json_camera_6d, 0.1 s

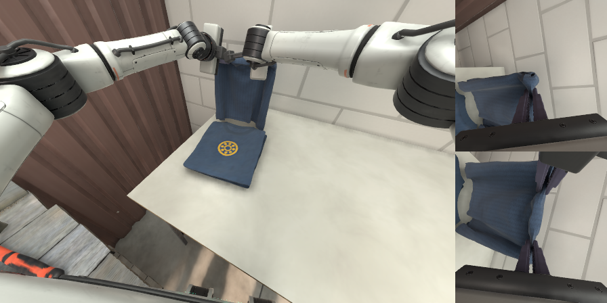R 134 -337 570, 25 -39 89, 5 -91 -41, 7. L -4 -370 604, 35 -36 87, 18 -88 -44, 9. Base. Head 8 46. Camera 503, 0 -70 -72
{"right": {"position": [0.134, -0.337, 0.570], "rotation": [-0.966, -0.151, 0.211, 0.052, -0.909, -0.413], "gripper": 0.007}, "left": {"position": [-0.004, -0.370, 0.604], "rotation": [-0.920, -0.312, 0.236, 0.185, -0.879, -0.440], "gripper": 0.009}, "base": [0.000, 0.000, 0.000], "head": [0.141, 0.799]}

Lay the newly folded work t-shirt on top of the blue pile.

{"right": {"position": [0.125, -0.312, 0.555], "rotation": [-0.966, -0.151, 0.208, 0.060, -0.919, -0.389], "gripper": 0.006}, "left": {"position": [-0.014, -0.345, 0.589], "rotation": [-0.916, -0.317, 0.244, 0.196, -0.887, -0.417], "gripper": 0.004}, "base": [0.000, 0.000, 0.000], "head": [0.142, 0.799]}
